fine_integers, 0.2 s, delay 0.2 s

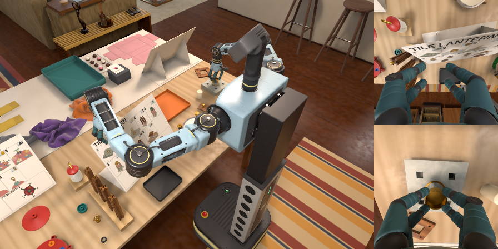R 548 -417 73, 1 0 -100, -3 100 0, 22, tips 19 -19 130, 19 19 130, -19 19 130, -19 -20 131. L 436 461 302, 0 0 -100, 0 -100 0, 36, tips 19 26 131, 19 -26 131, -19 -26 131, -19 26 131. Base. Camera -331 764 1157, 48 -49 -72, -72 -69 -1
54756,-41703,7301,-400,31352,-28,2212,1904,-1908,13021,1857,1924,13041,-1857,1937,13044,-1857,-1982,13054,43594,46112,30177,-31404,3,40,3569,1857,2597,13121,1857,-2592,13101,-1857,-2592,13102,-1857,2592,13099,0,0,0

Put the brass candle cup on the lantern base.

54550,-41782,6148,-399,31343,-48,712,1863,-894,12703,2057,224,12440,-1657,139,12345,-1657,-84,12353,43609,46115,30172,-31411,2,23,3574,1857,2618,13125,1857,-2566,13122,-1857,-2566,13122,-1857,2566,13119,5,-6,0
